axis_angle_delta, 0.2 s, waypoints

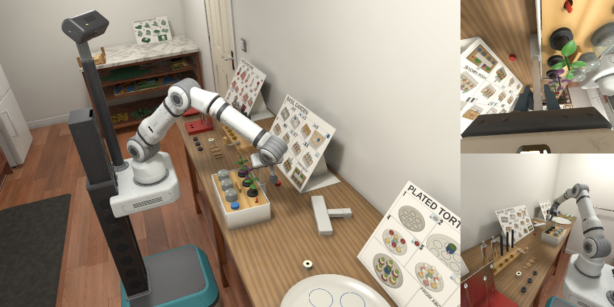R 477 -332 176, 5 70 -71, -100 7 0, 28. Base. Camera 87 -1404 920, 21 83 -51, 95 -30 -10

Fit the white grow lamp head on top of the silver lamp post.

position: -0.1 -0.8 0.7; rotation: -0.99 -0.12 -0.06 0.1
